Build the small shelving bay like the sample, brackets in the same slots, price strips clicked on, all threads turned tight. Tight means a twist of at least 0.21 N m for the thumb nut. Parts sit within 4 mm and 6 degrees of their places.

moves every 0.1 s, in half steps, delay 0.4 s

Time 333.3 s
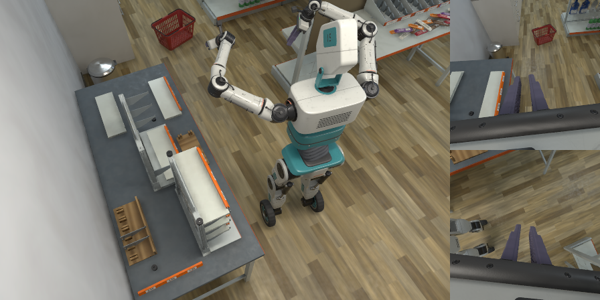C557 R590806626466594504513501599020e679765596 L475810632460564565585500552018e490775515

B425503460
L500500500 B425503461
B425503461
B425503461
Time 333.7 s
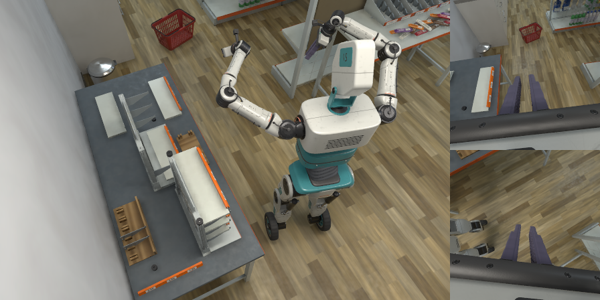C557 R612806597466594508524501597020e698765557 L499810617468564570591500541018e500775499

B425503460
B426502461
B426502461
B427503462
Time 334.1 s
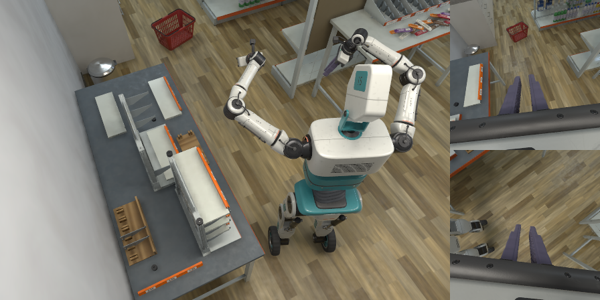C557 R632806565467594512536501593020e712765515 L522810599477564573595500530018e508775481

B428503462
B429502463
B430502463
B432502464
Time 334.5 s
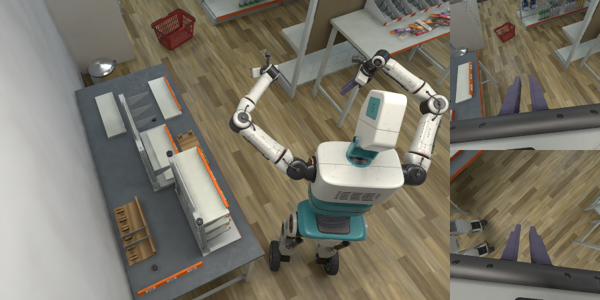C557 R647806531469594516547501588020e720765471 L542810578486564575598500518018e514775462

B434502465
B435502466
B437502467
B439502468
